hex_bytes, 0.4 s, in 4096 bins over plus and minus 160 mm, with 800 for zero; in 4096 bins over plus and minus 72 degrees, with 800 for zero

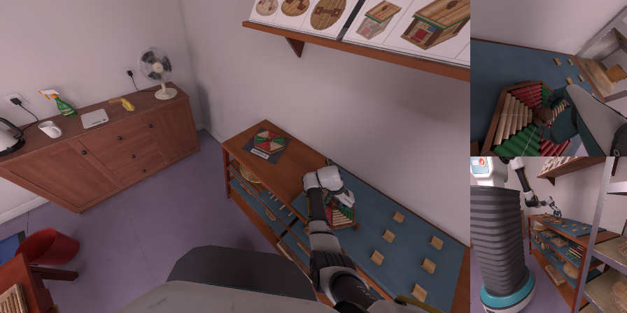R 459 690 316, 0 100 0, 97 0 -25, 40, tips 15 19 125, 24 74 125, 6 75 125, -10 40 64, -22 40 56. Base. Camera 1559, 0 76 66, 100 0 0

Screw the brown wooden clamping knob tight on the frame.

7FE80C8047FD8052FF9478008008008008008008008008008008008007FA80180F800800800
